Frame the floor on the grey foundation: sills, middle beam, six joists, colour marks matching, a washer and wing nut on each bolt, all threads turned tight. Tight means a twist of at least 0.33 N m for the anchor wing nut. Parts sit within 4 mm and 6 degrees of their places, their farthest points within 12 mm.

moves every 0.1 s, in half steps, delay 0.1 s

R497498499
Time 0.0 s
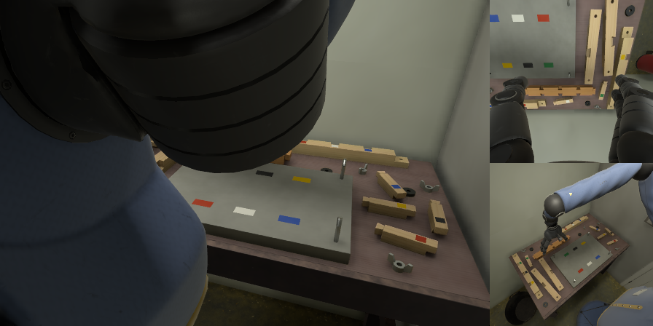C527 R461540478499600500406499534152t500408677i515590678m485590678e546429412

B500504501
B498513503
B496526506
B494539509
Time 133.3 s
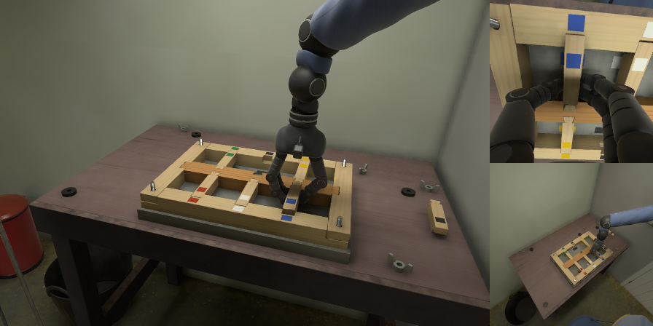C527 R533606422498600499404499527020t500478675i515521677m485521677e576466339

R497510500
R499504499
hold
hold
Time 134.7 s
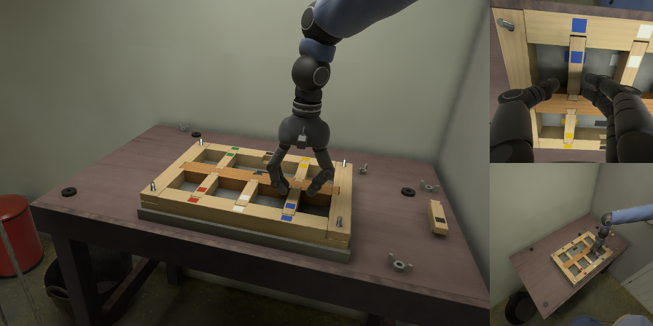C527 R535598422499600499404500527042t500467676i515531678m485531678e576463337

R600476500497502492500
R606490500497502492500
R608498501498504490500e501496490
R606498500498504490500e500496497
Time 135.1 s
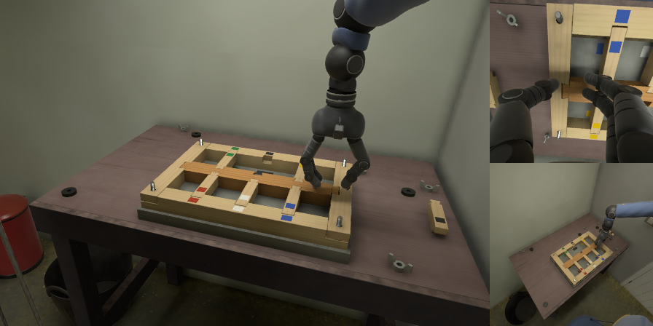C527 R557594422504600497404504529043t500467676i515532678m485532678e577462331

R606496500498502490500e500498500
R606496500498502490500e500498503
R606496500498502490500
R605496502500502489500
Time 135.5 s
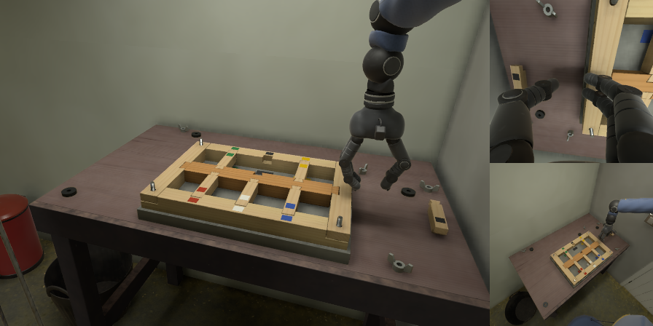C527 R580594422509599495405510531043t500467676i515532678m485532678e577460330

R603498500500502489500
R600502500498502490500
R592506501498502490500
R589512501498502490500e497504533
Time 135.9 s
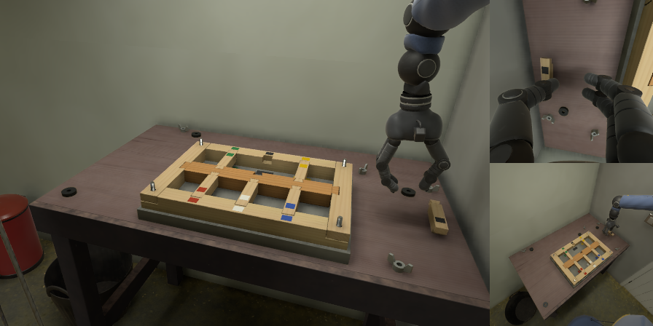C527 R602595423514599494407516532043t500467676i515532678m485532678e577461331

R582518500498502490500
R572524501500502492500
R551534501501502493500
R534538499
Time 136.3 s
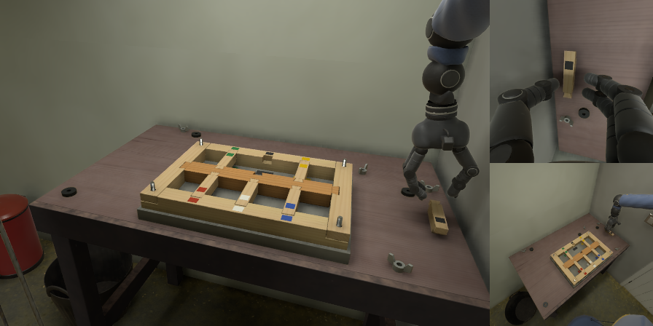C527 R619600423519598492408521533043t500467676i515532678m485532678e576462337

R515530498501500496500
R504518498
R499506499
hold
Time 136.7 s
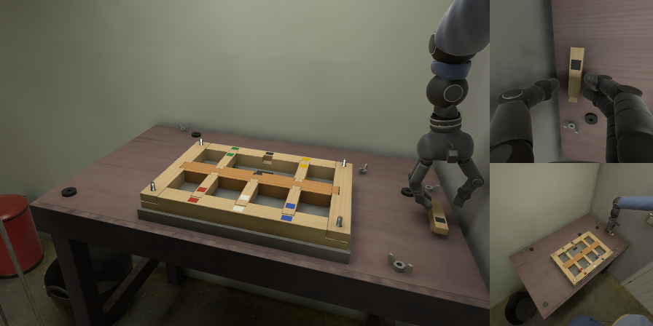C527 R622606423521598493408522534043t500467676i515532678m485532678e576465340

R496496499
hold
hold
hold
R499508499
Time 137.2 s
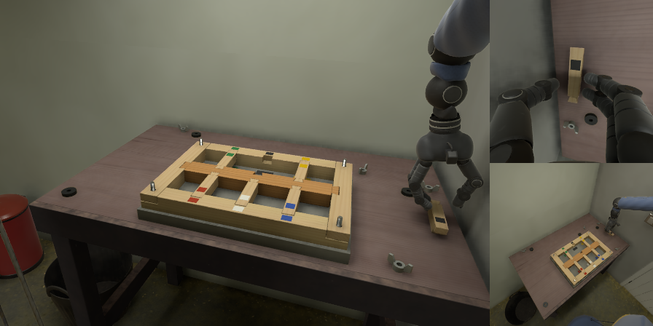C527 R622607423521597493408522534043t500467676i515532678m485532678e576465340

R499522499
R499534499
R499540499t500503500i500496500m500497500
R497534497t500511500i500488500m500489500
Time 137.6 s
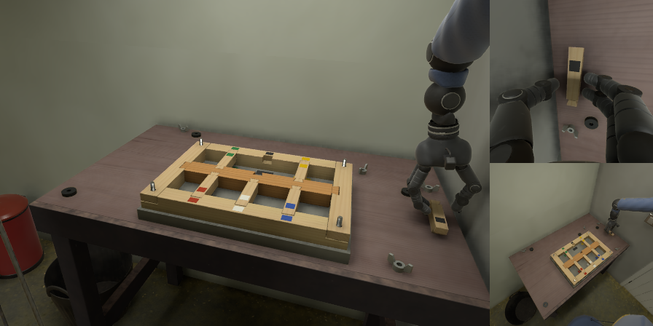C527 R623611423521597493408522534043t500467676i515532678m485532678e575467342

R497522497e495512526
R497508497t500511500i500488500m500489500
Rt500501500i500499500m500499500
Rt500512495i500492496m500493497
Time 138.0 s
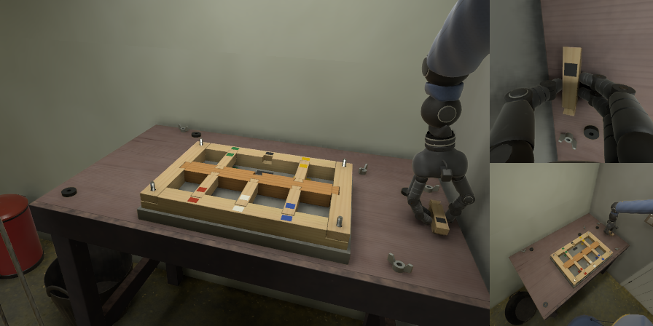C527 R623617423521597493408522533025t500475677i515522678m485523678e575469345

Rt500522490i500484493m500484494
Rt500527487i500479491m500480491
Rm500480492
R496490499t500525489i500477491m500478491
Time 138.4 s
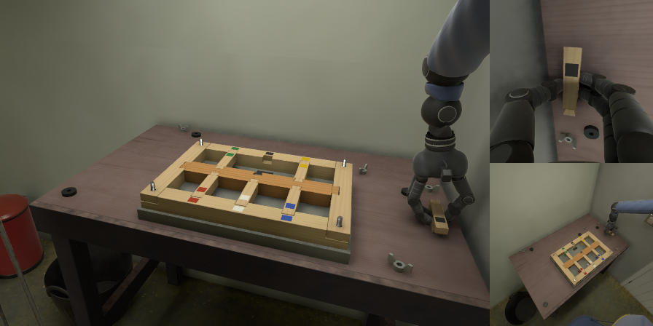C527 R623617423521597493408522534022t500478675i515522678m485522678e575469345

R496480499
R494460500499498499500
R490434502497492500500
R479420508497484503500
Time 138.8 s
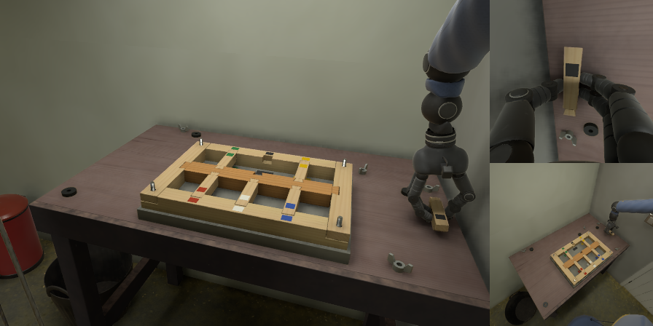C527 R622614423521597493408523533021t500478675i515522678m485522677e575467343

R465420511496472507500
R455432513495466509500
R453448516493462507500
R453464516493462507500
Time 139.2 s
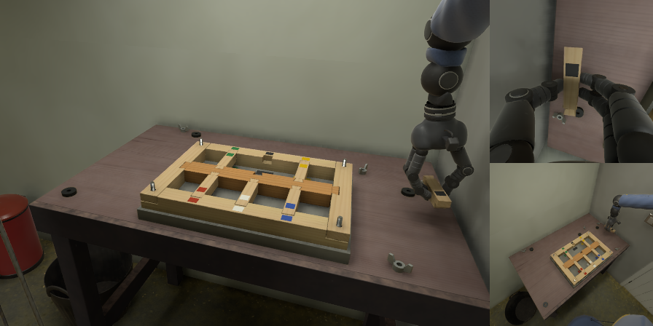C527 R616599425519598494403520516021t500478675i515522678m485522677e576462337

R454474515495462509500e501488514
R454476515495462509500
R455480513495462509500
R454482515496462507500
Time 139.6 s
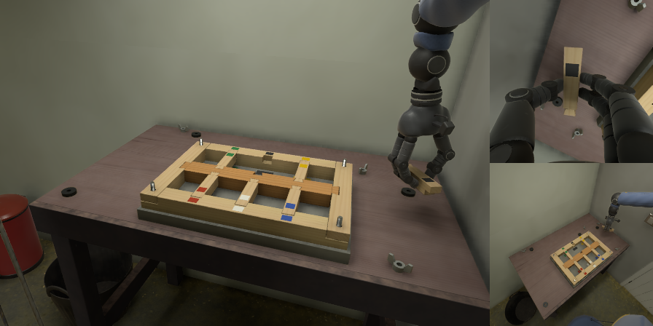C527 R607593429516599495402515488021t500478675i515522678m485522677e577459337

R454488515496462507500
R453490516496462507500
R453492516498462509500
R453492516499462507500
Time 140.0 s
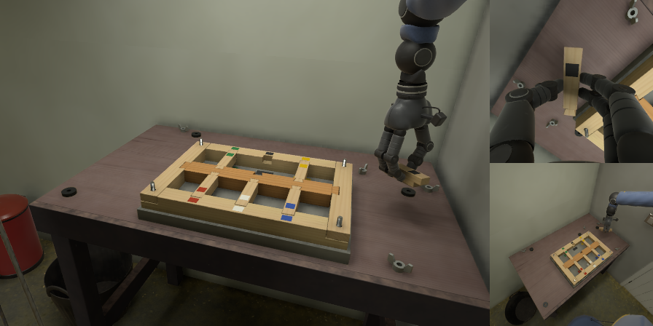C527 R598591432512599496409509461021t500478675i515522678m485522677e576458339

R454494515499462507500
R452496513499462507500
R452496513499462507500e499496521
R454496515499462507500
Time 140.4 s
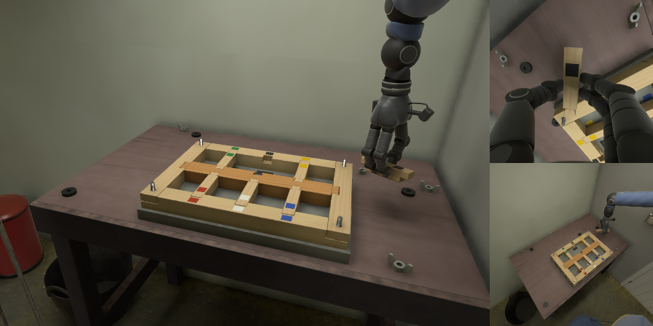C527 R588590435508600497423505437021t500478675i515522678m485522677e576457340

R453496516499462507500
R452498513499462507500
R454494515502462507500
R454494515502462507500
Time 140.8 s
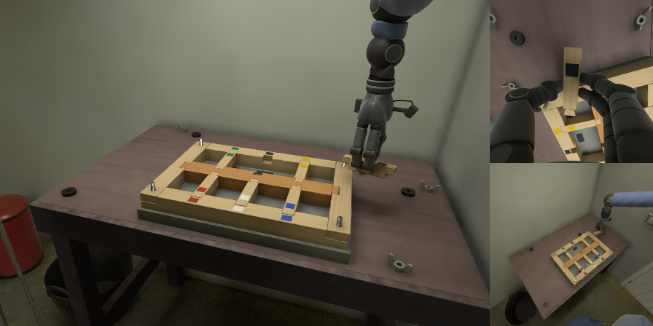C527 R579591439504600498443501418021t500478675i515522678m485522677e576456343

R452496513502462507500
R454496515502462507500
R454496515503460506500
R454496515503460506500e498492520
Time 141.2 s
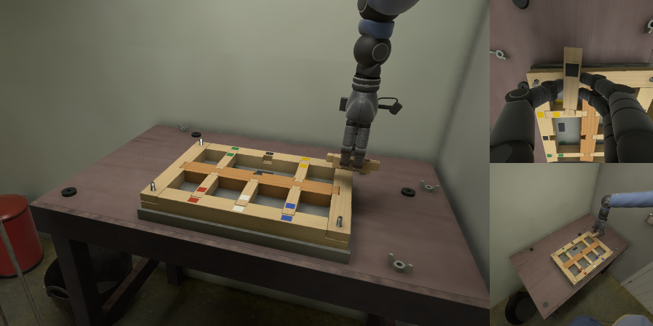C527 R570590442500600500468499405021t500478675i515522678m485522677e575456345

R454496512503462506500
R454496515503462506500
R454496515503462506500
R454496515503462506500
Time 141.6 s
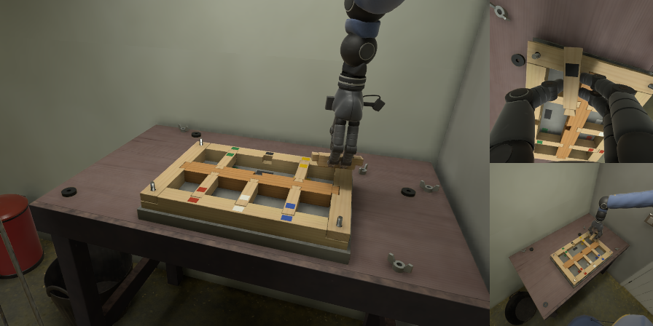C527 R560590446496600501496501400021t500478675i515522678m485522677e575455349

R454496515504462504500
R452496513506462505500
R452496513506462505500
R454496515506462505500
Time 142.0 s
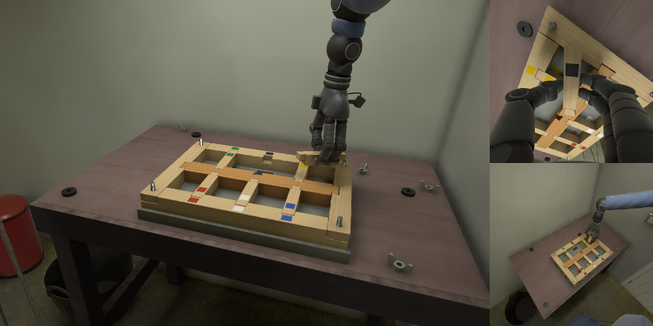C527 R551590449493600502523504403021t500478675i515522678m485522677e574455352

R454496515504462504500t500524490m500477490e495494526
R454498515506462505500
R454496517507462504500
R455498513507462504500
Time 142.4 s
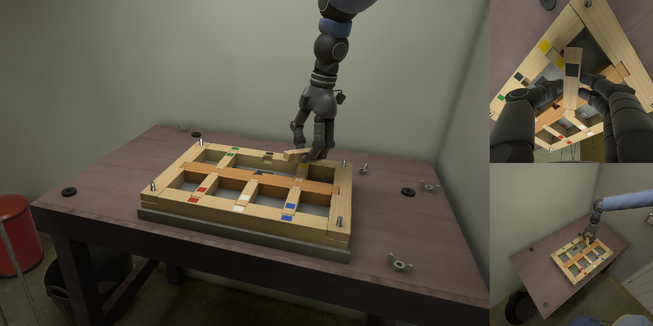C527 R542590453489599503549509413021t500478675i515522678m485522677e573454356

R455498513507462504500
R454500512507462504500
R452502513507462504500
R453502516507462504500
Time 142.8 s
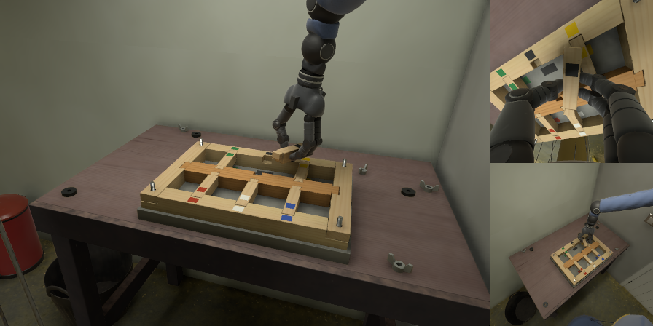C527 R533591456485599505571514430021t500478675i515522678m485522677e572454360

R455502516509464505500e494498524
R457504514510464504500
R458506513509466502500
R461508510509470502500
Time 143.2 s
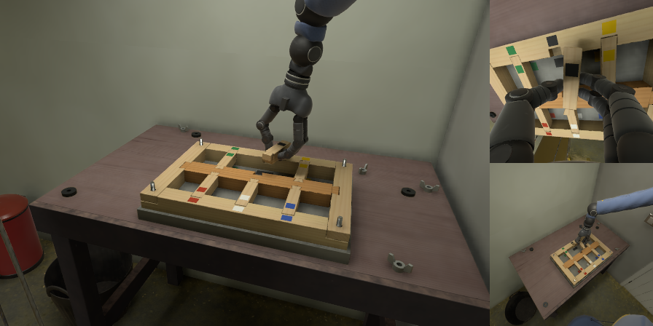C527 R524592459481598506586519453021t500478675i515522678m485522677e571453365

R469508510507476504500
R479512505506482503500
R486512501503490500500
R492508500
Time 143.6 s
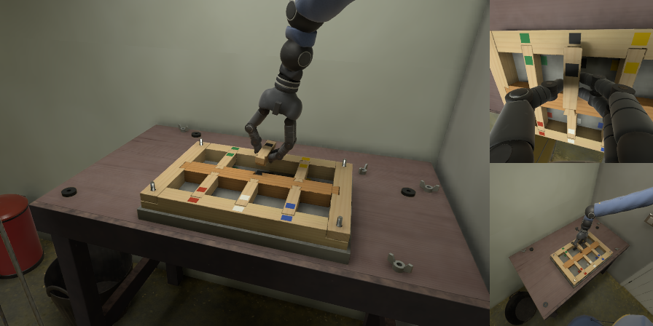C527 R517595462478597506593523471021t500478675i515522678m485522677e569455368

R494502500500498500500
hold
hold
R499498499501502496500
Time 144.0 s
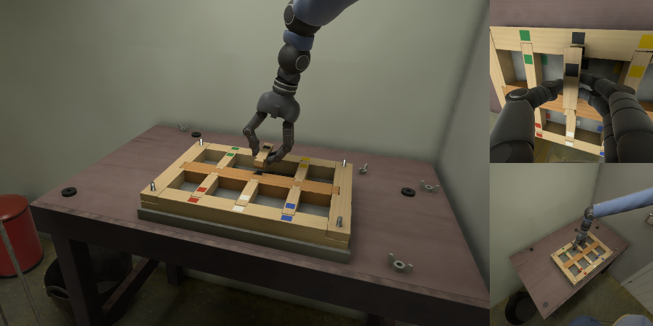C527 R517597462478597506594523473021t500478675i515522678m485522677e569455370

R497502500500502492500
R494506500498502487500
R493512502497502486500
R494518500
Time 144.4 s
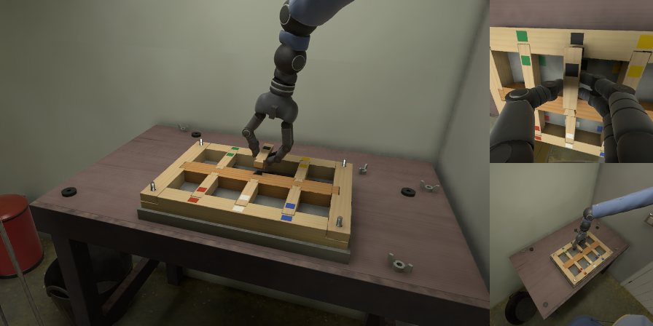C527 R516598462483598506594518472021t500478675i515522678m485522677e568455372

R496520499
R500518497
R501520499
R499518499
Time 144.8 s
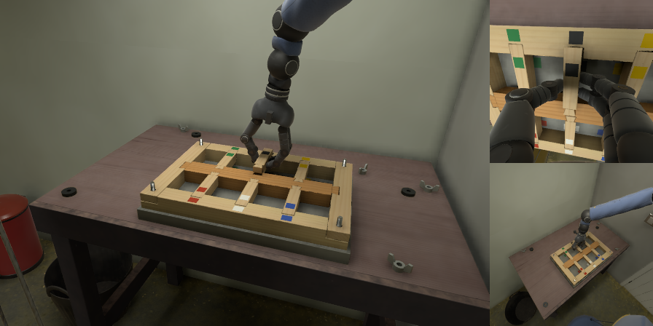C527 R516602462487599505595514471021t500478675i515522678m485522677e567457375

R496516499
R496516499
R497516500
hold
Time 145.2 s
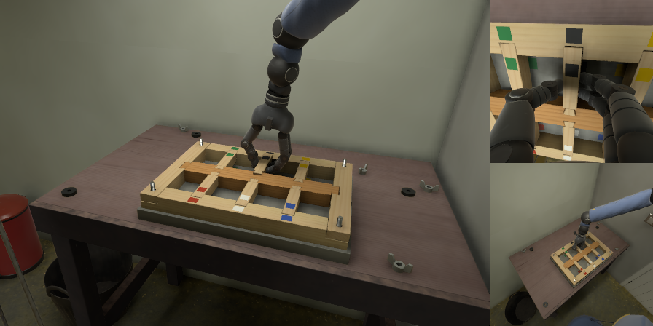C527 R516606462487599505595514471021t500478675i515522677m485522677e566459376

R499502499
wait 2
R499500499t500512496i500488496m500488496
R499498499t500501500i500499500m500499500
Rt500499500i500501500m500501500
R496496499t500498500i500503500m500503500
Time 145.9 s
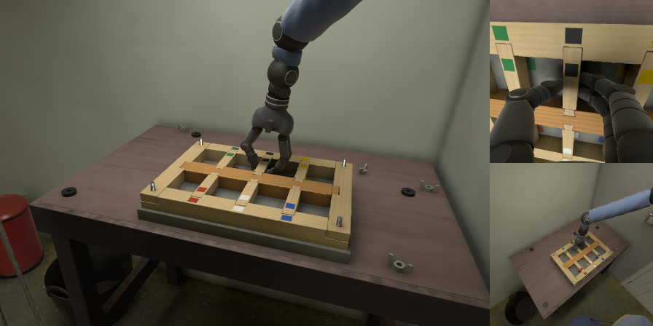C527 R516607462487599505595514471024t500476675i515522678m485523677e566460377

R496490499t500497500i500504500m500504500
R497478500t500493500i500509500m500508500
R499460499t500492501
R497446497e505472491
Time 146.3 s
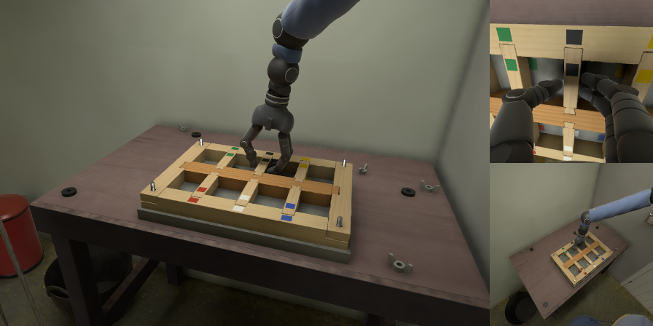C527 R516605462487599505595514471035t500471675i515529678m485528677e566459376

R497444497e505472491
R499452499
R497466500
R497480497
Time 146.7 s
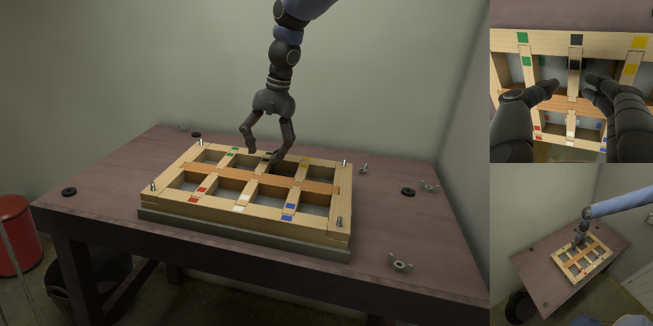C527 R516594462487599506595514471042t500467676i515532678m485532677e567454373

R499488499
hold
R497496500
hold
Rt500499501m500501501
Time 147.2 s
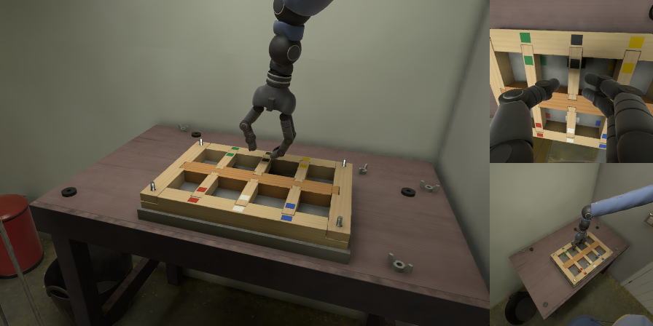C527 R516593462487599505595514471042t500467676i515532678m485532677e568453373

Rt500491503i500508503m500509503
Rt500472506i500523505m500523505
Rt500454503i500543503m500543503
Rt500452497i500544498m500544498
Rt500469495i500531496m500531496
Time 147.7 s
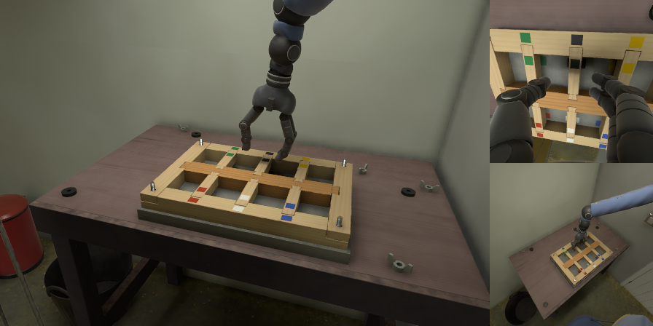C527 R516593462487599505595514471091t500441682i515554683m485554683e568453373

Rt500484496i500520496m500520496
Rt500494498
hold
Rt500504499i500496499m500496499
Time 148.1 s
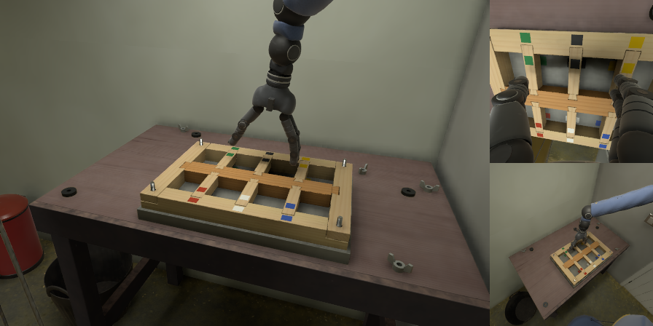C527 R516593462487599505595514471152t500408677i515589679m485589679e568453373

R499486499t500512500i500488500m500488500
R504476501
R526474513498504496500t500510499i500489499m500490499
R552480523497508494500t500507499i500489499m500490499
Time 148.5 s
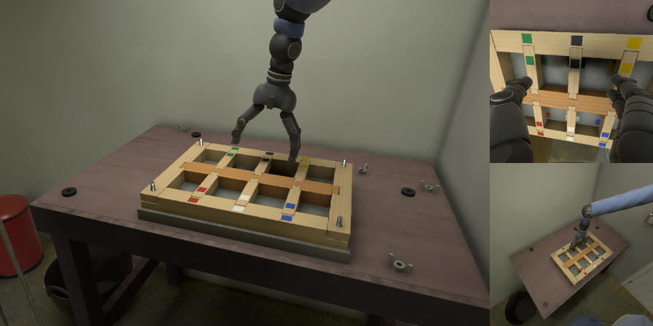C527 R517591462487599505595514471139t500418677i515580679m485580679e568452372

R575486537497512494500t500506500i500489500m500489500
R589490542497512494500t500506500i500488500m500488500
R597492546495514493500t500507500i500487500m500488500e487492532
R597494546497514492500t500507500i500488500m500488500
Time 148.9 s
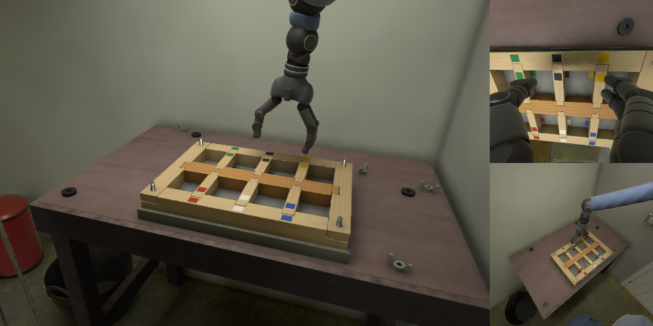C527 R532588469490599504593510464118t500427677i515567678m485567678e567450374

R595494547497514492500t500508500i500488500m500488500
R594500543497514492500t500508500i500488500m500488500
R586514539498512490500t500509500i500488496m500488497
R574534535498510490500t500509500i500488490m500488491
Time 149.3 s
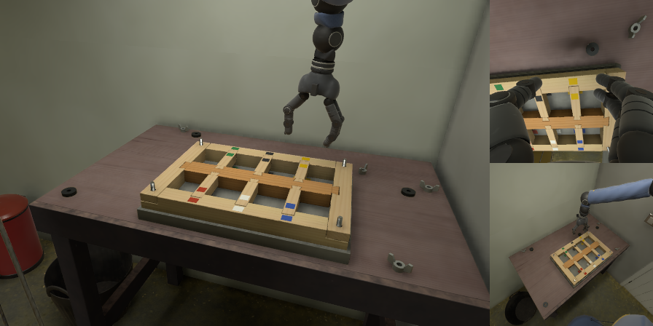C527 R553588479495600501589505454094t500436677i515552678m485553678e564450382

R555554526498508493500t500510500i500487484m500487486
R536566517500506494500t500510500i500493489m500490486
R520572508501504496500t500511495i500496492m500496492
R510568504t500512489i500498496m500498495
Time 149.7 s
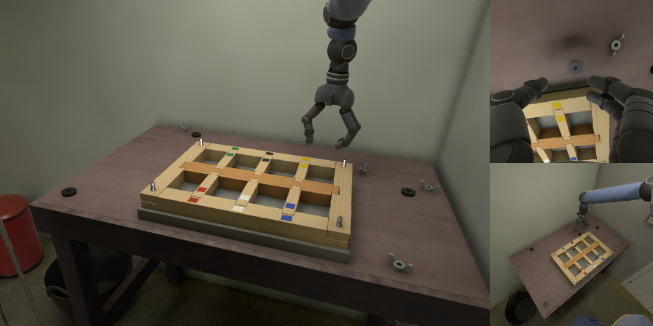C527 R566599485499600500586501449066t500447677i515536664m485536665e559456390

R503562500t500512485
R499554499501500499500t500511490i500498498m500498498
R497536497t500510499i500494498m500494498
R499520499t500499500i500501500m500501500
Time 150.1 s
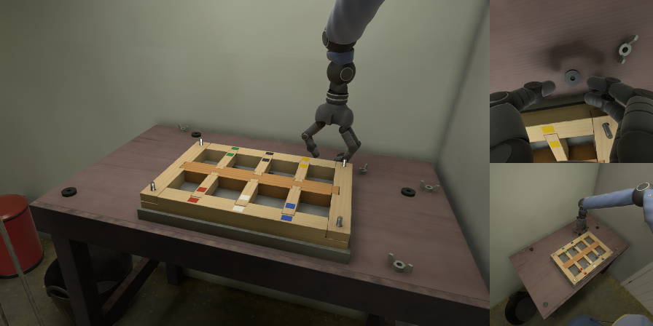C527 R567612486499600500586500448048t500463663i515533660m485534660e557465395

R499508499t500500497i500501501m500500501
Rt500496497i500503501m500503501
Rt500499497
Rt500499498
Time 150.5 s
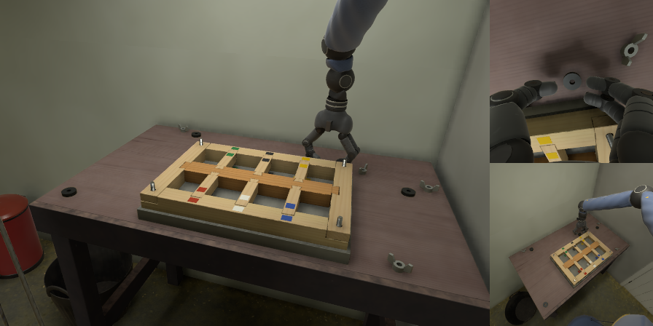C527 R568616486500600500586500448045t500465661i515533660m485533660e556467395

hold
hold
R497506497
R497516497
R497528497
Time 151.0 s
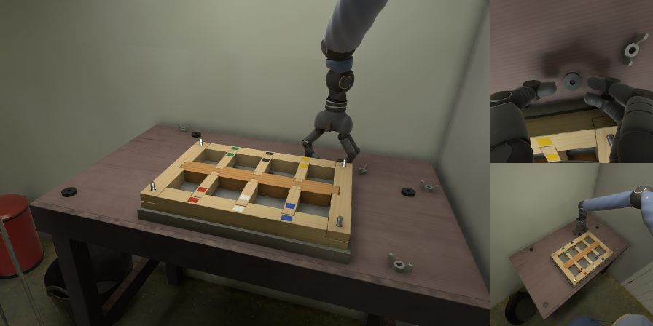C527 R568617486500600500586500448047t500464659i515533660m485534660e556467395

R496532499t500503500i500496500m500496500
R497528497t500504500i500495500m500495500
R497516497m500495500
R499506499t500506499i500495500m500495500
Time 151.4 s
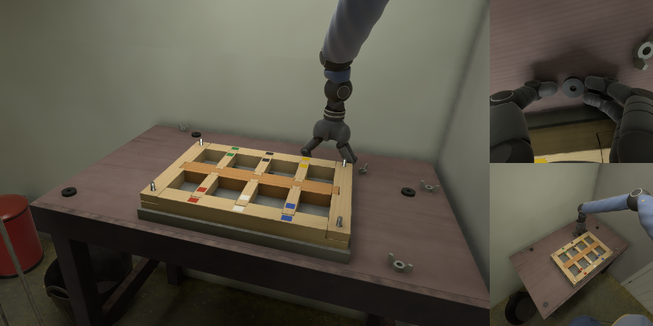C527 R567623486500600500586500448041t500467659i515530660m485530660e554471397

Rt500505500i500495500m500495500
Rm500495500
R497500497t500503500i500496500m500496500
Ri500496500m500496500
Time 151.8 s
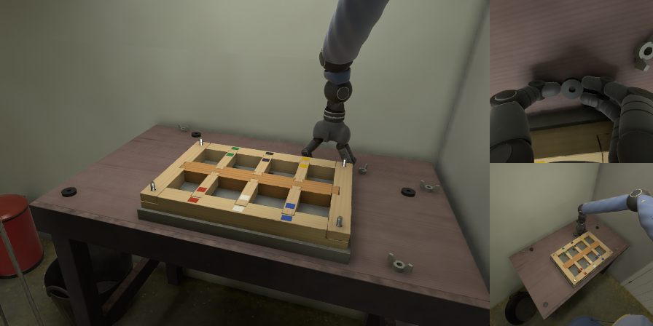C527 R567624486500600501586500448031t500472658i515525659m485525660e554472397

Rt500499500i500499500m500496500
Rt500498500i500501500m500499500
R498502496t500501499i500499500
Rt500505499i500497500m500499500
R497500497t500507498i500496499m500497499
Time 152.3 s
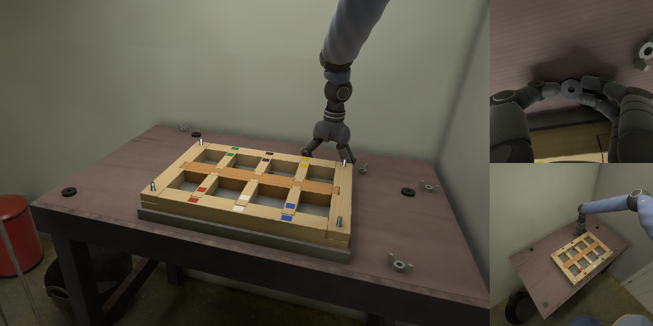C527 R567624486500600501586500448028t500472658i515524659m485522659e554472397

hold
Rt500506498i500495499m500495499
R497498497
R497490497
R497476497
R498450496t500504498m500496498e506474500
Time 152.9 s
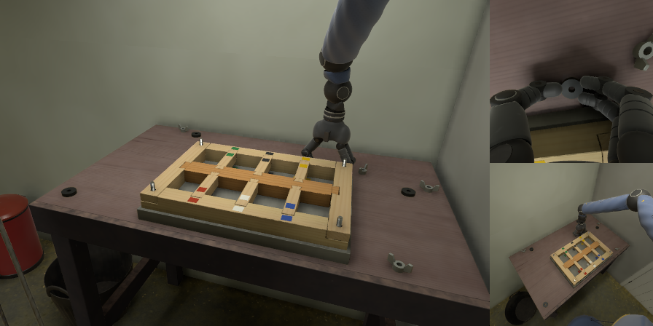C527 R567623486500600500586500448026t500474658i515523660m485522660e554472397

R498426493t500503499i500496498m500497498
R500404489500502500500t500504499
R498396479500504500500m500496498
R500396462499508499500t500505498i500495498
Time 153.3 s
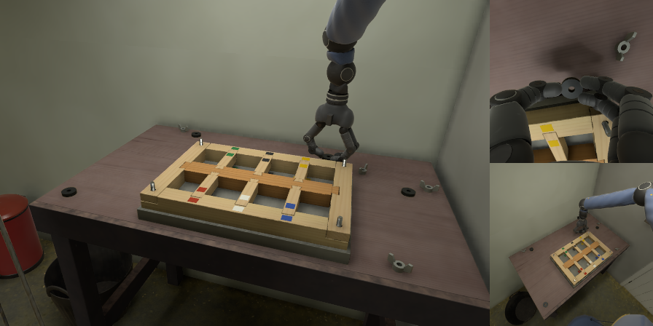C527 R568608485500600501585500447027t500473658i515523660m485522660e558463393

R502412442497512500500t500506498
R501444425499516501500i500494498m500495498
R501478416499518501500
R500500424499516501500t500506498
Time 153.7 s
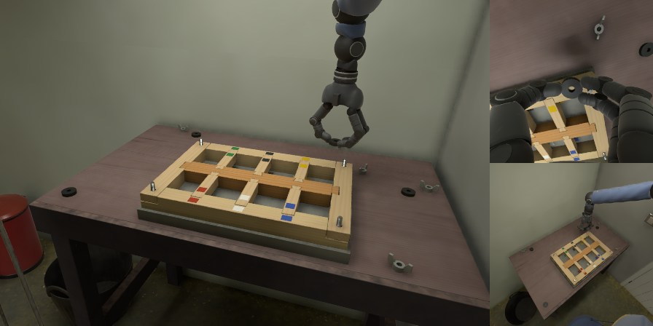C527 R568593472501600501580500440026t500474658i515523660m485522660e566453378

R499506442499512501500
R499510463e508504483
R498510482500504500500
R498504493500502500500
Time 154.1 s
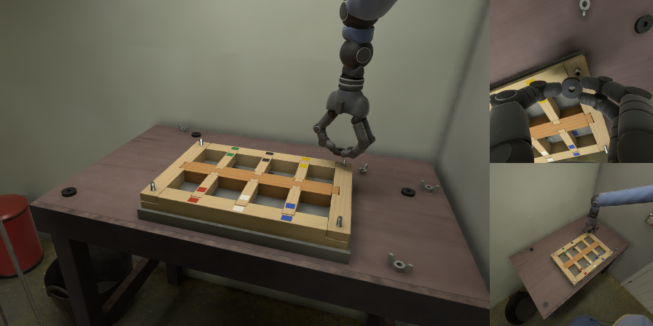C527 R568595462500600501575501434026t500474658i515523660m485522660e570454367

hold
hold
hold
hold
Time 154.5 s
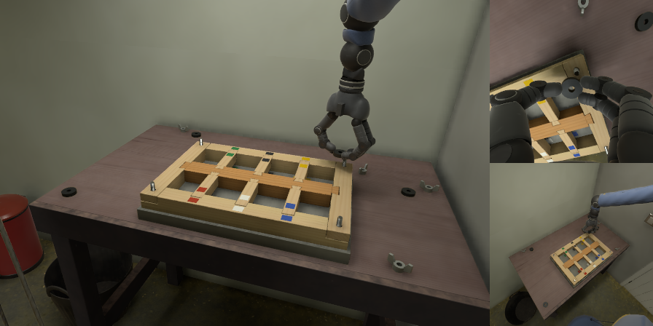C527 R568596461500600501575501434026t500474658i515523660m485522660e570454366

hold
R503500503
R510504507
R519510509501500499500
R520512511
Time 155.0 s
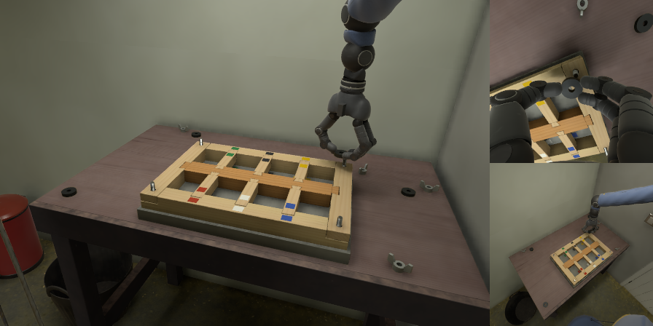C527 R570597462500600501575501434026t500474658i515523660m485522660e570454367

R516510506501500499500
R504506504501500499500
R499506499
R497508497
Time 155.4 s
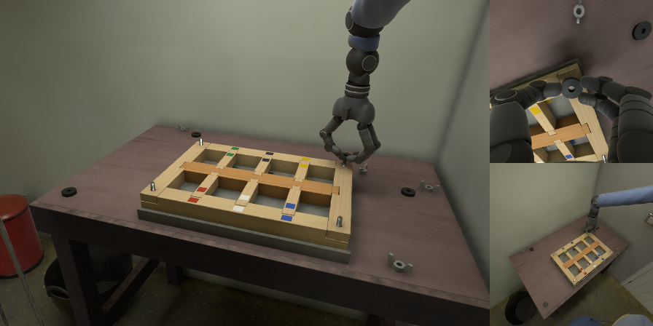C527 R573600464500600501575500434026t500474658i515523660m485522660e569456369

R497514497
R497518500
R497518500
R497514497
